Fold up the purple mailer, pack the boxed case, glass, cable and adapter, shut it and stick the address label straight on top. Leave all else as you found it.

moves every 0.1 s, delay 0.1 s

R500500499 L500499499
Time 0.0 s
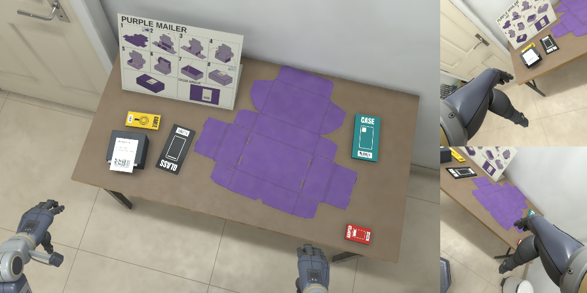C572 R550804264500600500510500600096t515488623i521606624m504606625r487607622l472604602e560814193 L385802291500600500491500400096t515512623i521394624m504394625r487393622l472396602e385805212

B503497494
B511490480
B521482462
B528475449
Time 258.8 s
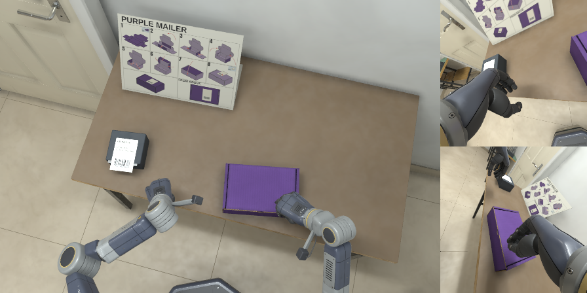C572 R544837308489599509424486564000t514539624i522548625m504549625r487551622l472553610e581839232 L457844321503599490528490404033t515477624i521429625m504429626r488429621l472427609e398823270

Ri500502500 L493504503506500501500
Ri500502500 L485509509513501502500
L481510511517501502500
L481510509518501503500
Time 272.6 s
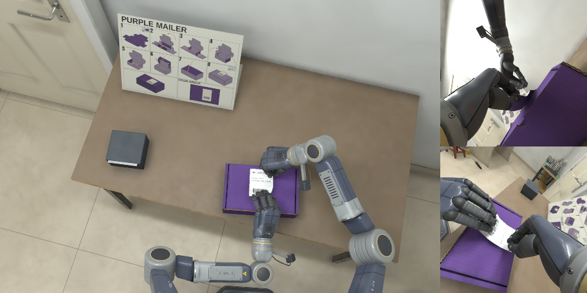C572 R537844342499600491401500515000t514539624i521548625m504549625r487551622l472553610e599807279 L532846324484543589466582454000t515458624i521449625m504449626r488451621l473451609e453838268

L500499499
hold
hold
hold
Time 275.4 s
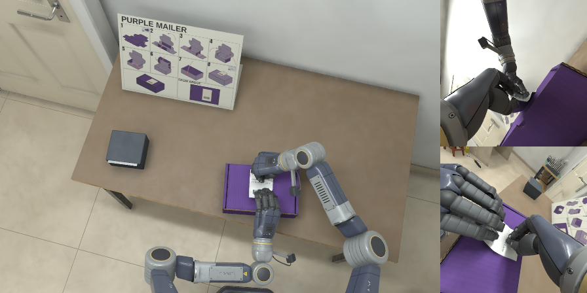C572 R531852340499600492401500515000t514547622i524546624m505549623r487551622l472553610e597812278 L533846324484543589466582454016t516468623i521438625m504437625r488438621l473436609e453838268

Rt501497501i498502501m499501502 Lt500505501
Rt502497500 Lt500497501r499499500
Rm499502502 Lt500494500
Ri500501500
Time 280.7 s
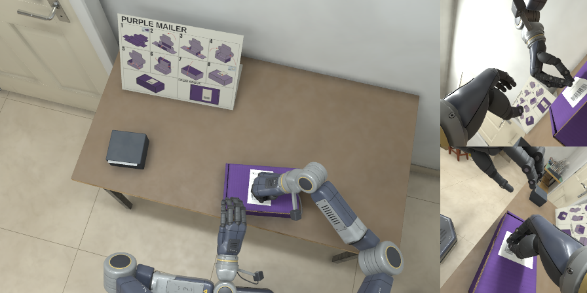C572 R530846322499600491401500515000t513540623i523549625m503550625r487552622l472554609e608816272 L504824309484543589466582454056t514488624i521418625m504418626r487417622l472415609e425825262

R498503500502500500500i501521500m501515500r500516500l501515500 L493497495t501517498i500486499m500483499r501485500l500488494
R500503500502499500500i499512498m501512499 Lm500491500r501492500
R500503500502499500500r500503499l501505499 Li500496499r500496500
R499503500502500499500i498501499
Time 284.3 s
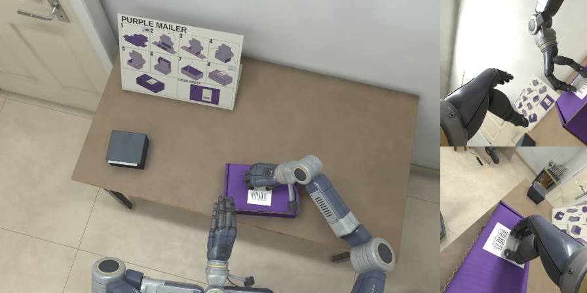C572 R529852333499600500401499512036t516521624i521572625m504572625r487572621l473574609e603816274 L499822306484543589466582454096t515512623i521394624m504394626r487393622l472397603e420821259

R502497505t499500500
R503492511m500500501
R503493520
R503500522
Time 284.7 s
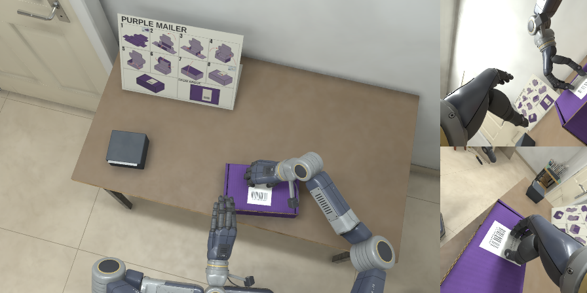C572 R530851335500600500401500512036t515521624i521572625m504573625r487572621l473574609e602814275 L499823306484543589466582454096t515512623i521394624m504394626r487393622l472397603e420822259

R502508513
R501510504
R502507500m500501500
hold
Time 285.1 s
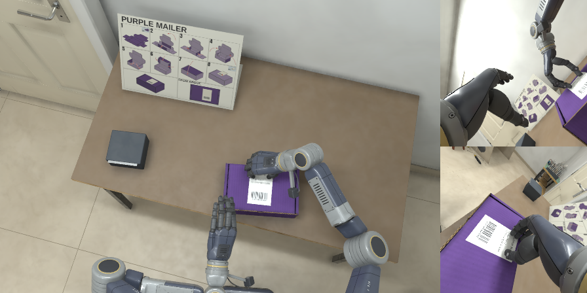C572 R530852342499600500401499512036t515521624i521572625m504571625r487572621l473574609e597812278 L499822306484543589466582454096t515512623i521394624m504394626r487393622l472397603e420821259

hold
hold
Ri500499500m500502501
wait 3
Rt499500501
Ri500499500
Rm499503501
Rt498499500
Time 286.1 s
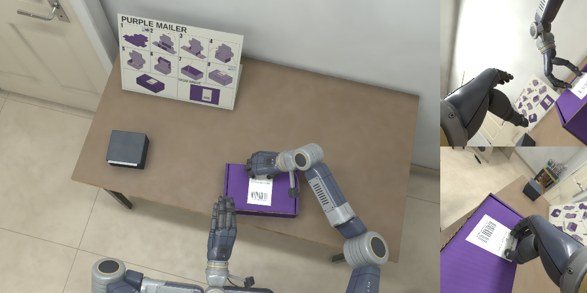C572 R530852342500600500401500512035t516522625i521572625m504572625r487572621l473574609e597812278 L499822306484543589466582454096t515512623i521394624m504394626r487393622l472397603e420821259

hold
Ri500501500
R502496500t498490500i500509500m500511501r500508500l500508500
R502478499t498479500i500520500m500518501r500514500l500516500
R508466495t500474499i500525499m500524499r501517501l500521497e510485502
R519469487t501476499i500525499m500524499r500525500l499521493
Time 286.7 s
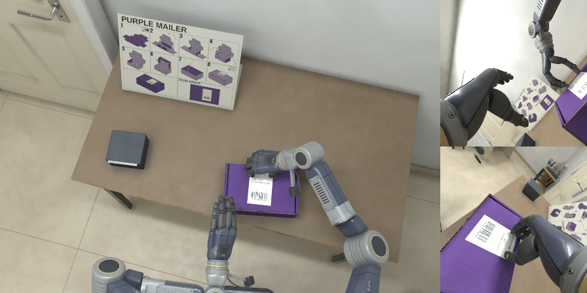C572 R531850342500600500401500512046t514517625i521577626m504578626r487577622l473579609e597810279 L499823306484543589466582454096t515512623i521394624m504394626r487393622l472397603e420822259

R529477481t501484498m500517499
R536483478i500507499
R538486478r500506499l500503498
R538487478e529501482
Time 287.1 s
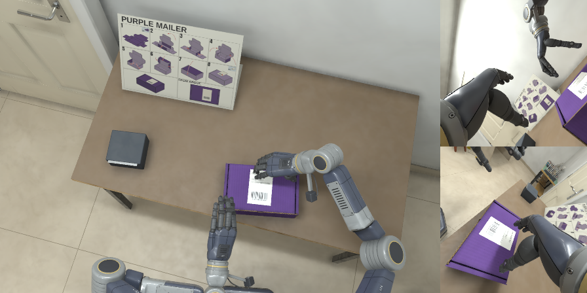C572 R543837335500600501401500512096t515489623i521604625m504606625r487604622l472603603e609809274 L499822306484543589466582454096t515512623i521394624m504394626r487393622l472397603e420821259

R538487477e528500481
R538487477l500502499e525501480
R538487477e522501480
R538487477e521500480
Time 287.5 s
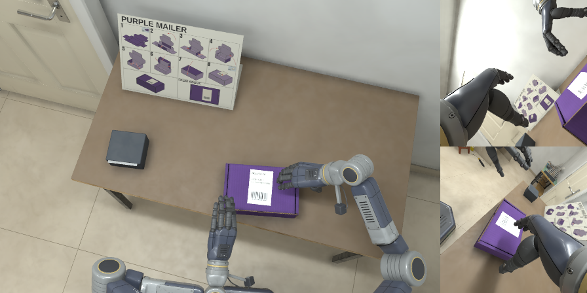C572 R560831326500600501401500513096t515488623i521606624m504606625r487607621l472602603e622810265 L499822306484543589466582454096t515512623i521394624m504394626r487393622l472397603e420821259

R528490482
R513495492
R502499498
hold
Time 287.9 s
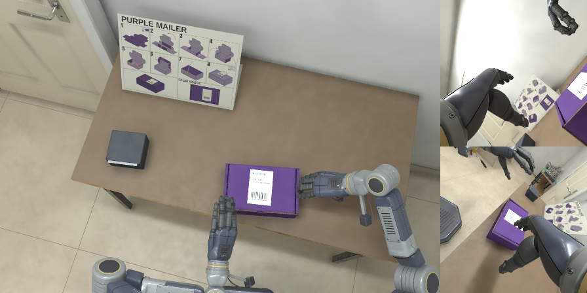C572 R572827319500600501401500512096t515488623i521606624m504606625r487607621l472604602e629811258 L499822306484543589465582454096t515512623i521394624m504394626r487393622l472397603e420822259

hold
hold
hold
hold
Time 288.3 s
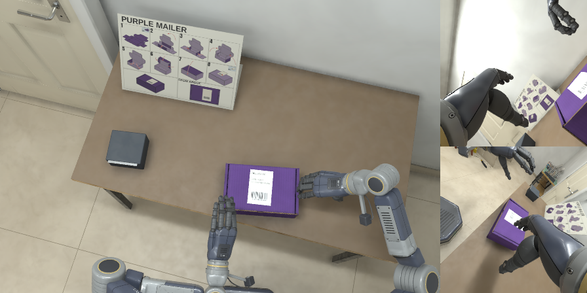C572 R572827319500600500401500512096t515488623i521606624m504606625r487607621l472605602e629810258 L499822306484543589466582454096t515512623i521394624m504394626r487393622l472397603e420822259

hold
hold
hold
hold
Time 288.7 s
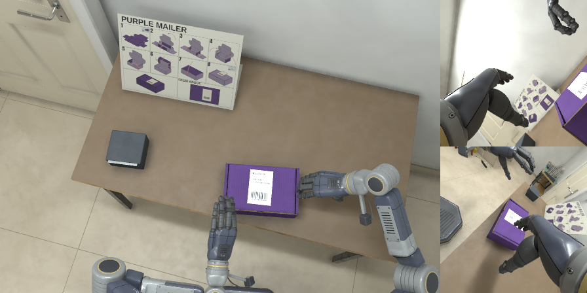C572 R572828319500600500401500512096t515488623i521606624m504606625r487607621l472605602e629810258 L499822306484543589466582454096t515512623i521394624m504394626r487393622l472397603e420822259

hold
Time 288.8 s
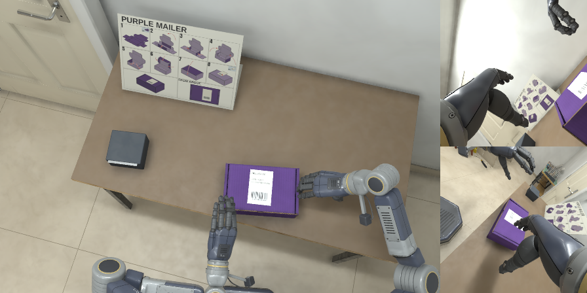C572 R572828319500600500401500512096t515488623i521606624m504606625r487607621l472605602e629810258 L499822306484543589466582454096t515512623i521394624m504394626r487393622l472397603e420822259

hold
hold
hold
hold
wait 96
done
